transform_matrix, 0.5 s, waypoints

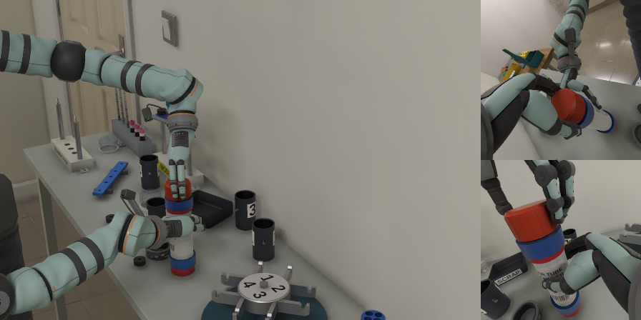R 478 -39 936, 23 84 -50, 96 -27 0, 41, tips 14 12 104, 18 66 105, 5 66 105. L 482 -31 1023, 1 1 -100, 31 95 1, 60, tips 12 -4 105, 18 -77 105, 3 -75 105. Base. Camera 131 -1403 1712, 31 86 -41, 94 -34 -2
right matrix: 0.134 0.963 0.233 0.478 0.480 -0.269 0.835 -0.039 0.867 0.000 -0.498 0.936; gripper: 0.041; thumb: 0.014 0.012 0.104; index: 0.018 0.066 0.105; middle: 0.005 0.066 0.105
left matrix: -0.952 0.306 0.007 0.482 0.307 0.952 0.011 -0.031 -0.003 0.013 -1.000 1.023; gripper: 0.060; thumb: 0.012 -0.004 0.105; index: 0.018 -0.077 0.105; middle: 0.003 -0.075 0.105
base: 0.000 0.000 0.000

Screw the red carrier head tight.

right matrix: 0.136 0.963 0.233 0.478 0.482 -0.270 0.834 -0.039 0.865 -0.001 -0.501 0.933; gripper: 0.026; thumb: 0.016 0.055 0.087; index: 0.017 0.038 0.096; middle: 0.004 0.052 0.102
left matrix: -0.758 -0.653 -0.003 0.480 -0.653 0.758 0.010 -0.031 -0.004 0.010 -1.000 1.024; gripper: 0.069; thumb: 0.013 0.002 0.105; index: 0.018 -0.080 0.105; middle: 0.004 -0.080 0.106
